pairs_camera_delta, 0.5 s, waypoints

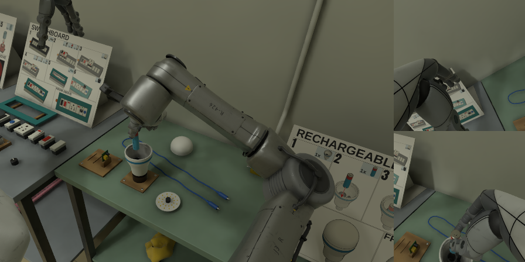R -163 -1 774, -46 59 66, 41 -52 75, 5, tips 16 35 134, 17 64 135, 7 49 67, -11 47 60. L -348 -241 744, -8 80 59, -37 53 -76, 104, tips 9 10 133, 25 -112 135, 6 -113 135, -11 -113 131. Base. Camera 651, 8 -80 -59

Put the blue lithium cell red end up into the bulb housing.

R: position x=-3 y=+38 z=+26 rotation rx=-0.2 ry=+0.0 rz=-0.2 grip=-5 thumb thumb_x=+1 thumb_y=+13 thumb_z=-4 index index_x=+2 index_y=-13 index_z=-5 middle middle_x=+0 middle_y=-1 middle_z=+1 ring ring_x=+0 ring_y=-1 ring_z=+1 | L: position x=+0 y=+0 z=+0 rotation rx=-0.2 ry=+0.1 rz=-0.1 | base forward=+0 left=+0 turn_left=+0.0
